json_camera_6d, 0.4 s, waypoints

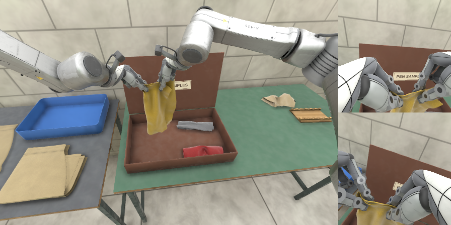R -30 -105 579, -34 71 62, -12 -69 72, 0, tips 17 39 136, 26 54 136, 7 53 136, -11 44 68. L -94 -97 564, 65 42 64, 25 67 -70, 0, tips 17 -39 136, 26 -51 135, 9 -53 137, -11 -46 60. Base. Camera 1509, 0 -73 -69
{"right": {"position": [-0.030, -0.105, 0.579], "rotation": [-0.933, -0.174, -0.316, -0.116, -0.686, 0.719], "gripper": 0.000, "thumb": [0.017, 0.039, 0.136], "index": [0.026, 0.054, 0.136], "middle": [0.007, 0.053, 0.136], "ring": [-0.011, 0.044, 0.068]}, "left": {"position": [-0.094, -0.097, 0.564], "rotation": [0.717, -0.616, -0.326, 0.254, 0.667, -0.700], "gripper": 0.000, "thumb": [0.017, -0.039, 0.136], "index": [0.026, -0.051, 0.135], "middle": [0.009, -0.053, 0.137], "ring": [-0.011, -0.046, 0.060]}, "base": [0.000, 0.000, 0.000]}

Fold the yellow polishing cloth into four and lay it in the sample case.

{"right": {"position": [-0.020, -0.103, 0.577], "rotation": [-0.933, -0.173, -0.315, -0.115, -0.685, 0.719], "gripper": 0.000, "thumb": [0.018, 0.046, 0.134], "index": [0.025, 0.049, 0.134], "middle": [0.006, 0.051, 0.135], "ring": [-0.011, 0.044, 0.067]}, "left": {"position": [-0.095, -0.097, 0.564], "rotation": [0.718, -0.615, -0.325, 0.255, 0.667, -0.700], "gripper": 0.000, "thumb": [0.020, -0.065, 0.126], "index": [0.023, -0.043, 0.132], "middle": [0.005, -0.041, 0.129], "ring": [-0.011, -0.046, 0.060]}, "base": [0.000, 0.001, -0.001]}
